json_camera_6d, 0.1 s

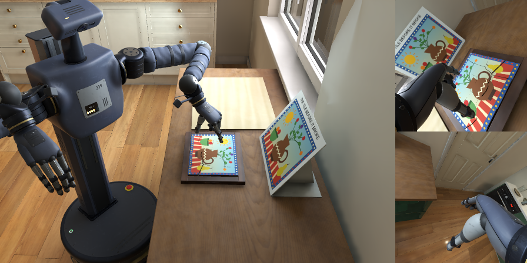R -357 108 814, 1 79 61, 77 39 -51, 96, tips 15 -12 123, 21 106 124, 4 106 125, -13 107 122, -28 104 102. L 46 16 1280, 0 79 61, -84 -32 43, 68, tips 14 10 123, 15 -102 124, 7 -44 73, -10 -40 65, -22 -40 57. Base. Camera 891, -1 -79 -61
{"right": {"position": [-0.357, 0.108, 0.814], "rotation": [0.643, -0.471, 0.604, 0.766, 0.387, -0.514], "gripper": 0.096, "thumb": [0.015, -0.012, 0.123], "index": [0.021, 0.106, 0.124], "middle": [0.004, 0.106, 0.125], "ring": [-0.013, 0.107, 0.122], "little": [-0.028, 0.104, 0.102]}, "left": {"position": [0.046, 0.016, 1.280], "rotation": [-0.535, 0.517, -0.668, -0.845, -0.323, 0.427], "gripper": 0.068, "thumb": [0.014, 0.010, 0.123], "index": [0.015, -0.102, 0.124], "middle": [0.007, -0.044, 0.073], "ring": [-0.010, -0.040, 0.065], "little": [-0.022, -0.040, 0.057]}, "base": [0.000, 0.000, 0.000]}

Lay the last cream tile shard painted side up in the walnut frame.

{"right": {"position": [-0.357, 0.108, 0.814], "rotation": [0.643, -0.470, 0.604, 0.765, 0.386, -0.515], "gripper": 0.096, "thumb": [0.015, -0.012, 0.123], "index": [0.021, 0.106, 0.124], "middle": [0.004, 0.106, 0.125], "ring": [-0.013, 0.107, 0.122], "little": [-0.028, 0.104, 0.102]}, "left": {"position": [0.070, -0.039, 1.298], "rotation": [-0.654, 0.464, -0.597, -0.756, -0.396, 0.521], "gripper": 0.072, "thumb": [0.015, 0.012, 0.123], "index": [0.015, -0.105, 0.124], "middle": [0.007, -0.044, 0.073], "ring": [-0.010, -0.040, 0.066], "little": [-0.021, -0.040, 0.059]}, "base": [0.000, 0.000, 0.000]}
